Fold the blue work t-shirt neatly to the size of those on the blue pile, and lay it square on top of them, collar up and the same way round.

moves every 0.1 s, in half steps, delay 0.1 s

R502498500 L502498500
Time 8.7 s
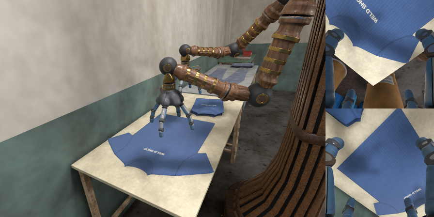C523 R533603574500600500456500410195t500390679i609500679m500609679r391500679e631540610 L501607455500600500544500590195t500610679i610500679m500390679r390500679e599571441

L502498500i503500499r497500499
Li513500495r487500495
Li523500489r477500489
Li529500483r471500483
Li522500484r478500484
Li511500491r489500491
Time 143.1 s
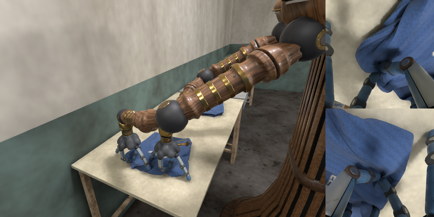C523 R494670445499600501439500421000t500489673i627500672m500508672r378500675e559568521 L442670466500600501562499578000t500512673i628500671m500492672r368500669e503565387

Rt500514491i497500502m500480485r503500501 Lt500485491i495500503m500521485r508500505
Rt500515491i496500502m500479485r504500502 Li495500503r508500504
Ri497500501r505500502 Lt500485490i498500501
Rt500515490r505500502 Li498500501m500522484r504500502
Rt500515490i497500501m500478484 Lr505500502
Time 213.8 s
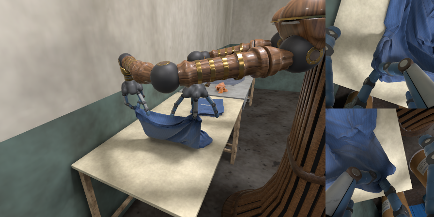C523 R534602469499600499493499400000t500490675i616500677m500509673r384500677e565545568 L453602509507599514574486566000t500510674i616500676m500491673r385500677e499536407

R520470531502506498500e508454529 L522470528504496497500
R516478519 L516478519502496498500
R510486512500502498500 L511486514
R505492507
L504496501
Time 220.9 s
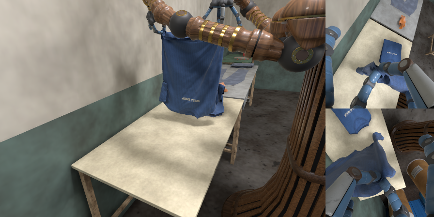C523 R583501551500600500489500401000t500490675i616500677m501509673r384500677e652473616 L497501592529574560561437548000t500511675i616500676m500491673r385500677e519495466

hold
hold
hold
hold
hold
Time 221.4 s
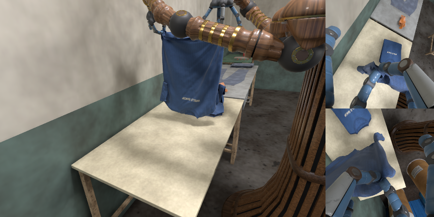C523 R583501551500600500489500401000t500490675i616500677m501509673r384500677e652473616 L497501592529574560561437548000t500511675i616500676m500491673r385500677e519495466

hold
hold
hold
hold
hold
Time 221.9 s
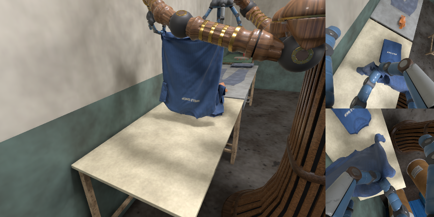C523 R583501551500600500489500401000t500490675i616500677m501509673r384500677e652473616 L497501592529574560561437548000t500511675i616500676m500491673r385500677e519495466

hold
hold
hold
hold
hold
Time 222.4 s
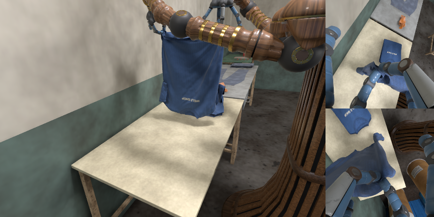C523 R583501551500600500489500401000t500490675i616500677m501509673r384500677e652473616 L497501592529574560561437548000t500511675i616500676m500491673r385500677e519495466

hold
hold
hold
hold
hold
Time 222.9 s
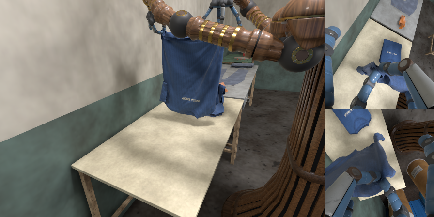C523 R583501551500600500489500401000t500490675i616500677m501509673r384500677e652473616 L497501592529574560561437548000t500511675i616500676m500491673r385500677e519495466

hold
hold
hold
hold
hold
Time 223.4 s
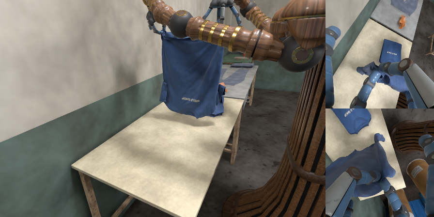C523 R583501551500600500489500401000t500490675i616500677m501509673r384500677e652473616 L497501592529574560561437548000t500511675i616500676m500491673r385500677e519495466

hold
hold
hold
hold
R501500494 L500500492
R500502490 L500502490
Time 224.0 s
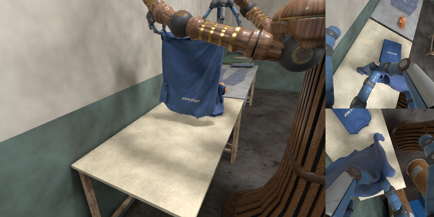C523 R583501551500600500489500401000t500490675i616500677m501509673r384500677e651473616 L497501592529574560562437548000t500511675i616500676m500491673r385500677e519495466

R497506482 L497506484498500500500
R492512477 L494510477
R488518472 L490516471496500503500e491504485
R487520466 L487522466496500503500e486504482
R487524462 L489524463494500503500
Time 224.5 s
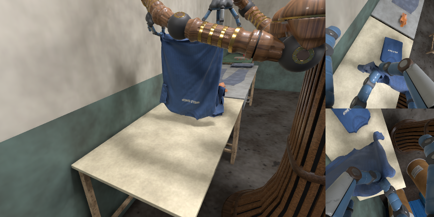C523 R581505546500600500489500401000t500490675i616500677m501509673r384500677e647472615 L495504588528576558562439549000t500511675i616500676m500491673r385500677e515497460

R486530460e472498493 L487528462494500501500
R487532462e474498493 L487532462494500501500
R487532464 L487534462494500503500
R487534464 L487534464494500503500
R487534464 L487534466494502503500
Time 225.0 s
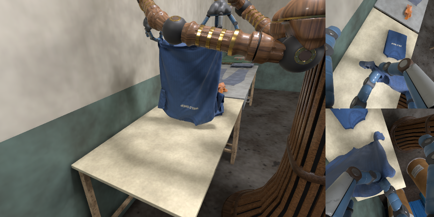C523 R576514536500600500489500401000t500490675i616500677m501509673r384500677e639471613 L490514578526580554564444553000t500511675i616500676m500491673r385500677e510502452

R488536468 L487536466494502501500
R488536468 L488536468494500501500
R488536468e455522496 L488536468494500503500
R489536465e443538501 L487536466494500503500
R487536466e447534498 L487534466494500503500
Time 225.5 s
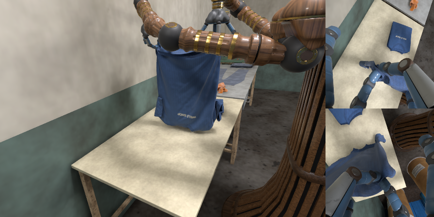C523 R572524528500600500489500401000t500490675i616500677m501509673r384500677e628475612 L486525570524583550565448555000t500511675i616500676m500491673r385500677e506508445

R487536466e458520492 L488536468494500503500
R489536465e465510488 L487536466494500503500
R489536465 L489534465494500501500
R487536466 L490534467492500501500
R488536468 L488538468493500503500e495512487
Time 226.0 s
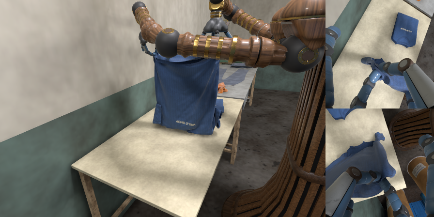C523 R568535519500600500489500401000t500490675i616500677m501509673r384500677e617478608 L482535561522586545566453558000t500511675i616500676m500491673r385500677e503513439

R488536470e453532491 L488538470494500503500e495510483
R488536468e444552492 L488536468494500503500
R488538468e449546489 L488536468494500503500
R488538468e461526485 L488536468494500503500
R489536465 L488534468494500501500
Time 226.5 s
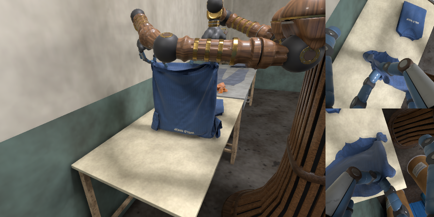C523 R563546511500600500489500401000t500490675i616500677m501509673r384500677e605486605 L478546553519589540568458561000t500511675i616500676m500491673r385500677e501517431

R489534465 L490534467494500501500
R488534468 L487534466494500503500
R488534468 L487534466494500503500
R488534468 L488534468493500503500
R487536466e467514478 L488536468493500503500
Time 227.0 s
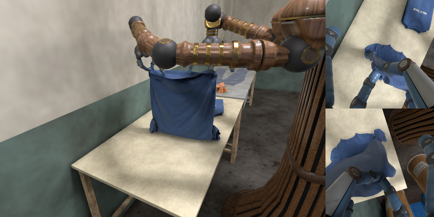C523 R559557502501600500489500401000t500490675i616500677m501509673r384500677e594490599 L474557544517592536568463563000t500510675i616500676m500491673r385500677e500521426

R488536468e469512477 L488534470494500503500
R488534468 L488534468494500503500
R487532466 L488534468494500503500
R488534468 L488534468494500503500e498510490
R488534468 L488534468494500503500e499508486
